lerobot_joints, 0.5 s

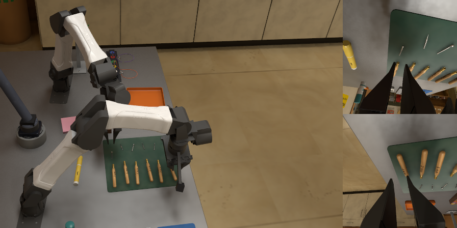R joints 11 38 65 70 64 -89, 506 -180 69, 1 45 -89, -98 -16 -10, 24. L joints 55 17 102 34 77 -25, 284 -52 56, 7 -49 -87, 99 13 1, 16. Camera 363 -1108 1133, 8 74 -66, 100 -4 8
{"right_j1.pos": 10.7, "right_j2.pos": 38.1, "right_j3.pos": 65.4, "right_j4.pos": 70.3, "right_j5.pos": 64.0, "right_j6.pos": -88.6, "right_grip.pos": 32, "left_j1.pos": 54.6, "left_j2.pos": 17.1, "left_j3.pos": 101.7, "left_j4.pos": 34.2, "left_j5.pos": 76.7, "left_j6.pos": -25.0, "left_grip.pos": 22}

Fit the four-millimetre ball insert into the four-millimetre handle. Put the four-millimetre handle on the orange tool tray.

{"right_j1.pos": 11.1, "right_j2.pos": 40.2, "right_j3.pos": 63.6, "right_j4.pos": 72.0, "right_j5.pos": 64.7, "right_j6.pos": -93.4, "right_grip.pos": 32, "left_j1.pos": 54.6, "left_j2.pos": 17.2, "left_j3.pos": 101.7, "left_j4.pos": 34.2, "left_j5.pos": 76.7, "left_j6.pos": -25.0, "left_grip.pos": 22}
